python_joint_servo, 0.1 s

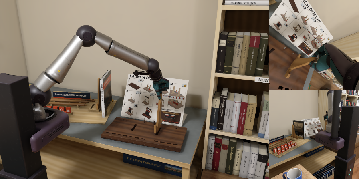R joints 44 44 -11 74 51 42 -90, 521 -447 245, 1 -17 -98, 100 5 0, 7, tips 16 31 124, 15 60 125, 7 45 63, -10 43 56, -22 42 51. Torso joints 796. Base. Camera -788 -826 802, 86 35 -36, 38 -93 -1
arm.servo_j([0.776, 0.767, -0.197, 1.298, 0.889, 0.735, -1.563])
arm.gripper.move(0.007)
arm.move_thumb(0.016, 0.031, 0.124)
arm.move_index(0.015, 0.060, 0.125)
arm.move_middle(0.007, 0.045, 0.063)
arm.move_ring(-0.010, 0.043, 0.056)
arm.move_little(-0.022, 0.042, 0.051)
torso.move(0.796)
base.move(0.000, 0.000, 0.000)

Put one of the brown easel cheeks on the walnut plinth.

arm.servo_j([0.773, 0.764, -0.197, 1.303, 0.889, 0.732, -1.563])
arm.gripper.move(0.000)
arm.move_thumb(0.018, 0.050, 0.118)
arm.move_index(0.019, 0.041, 0.118)
arm.move_middle(0.007, 0.044, 0.063)
arm.move_little(-0.021, 0.042, 0.051)
